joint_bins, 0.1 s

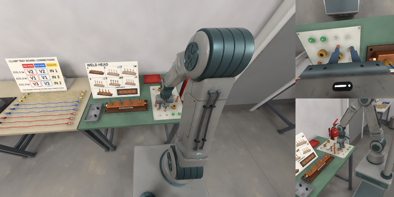R joints 0 15 3 132 -1 33 2, 419 17 81, 0 0 -100, -3 100 0, 34. Torso joints 496. Base. Head -2 50. Camera 1 147 678, 65 -3 -76, -4 -100 0

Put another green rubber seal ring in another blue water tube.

138 130 126 132 129 122 116 79 128 128 128 128 128 128
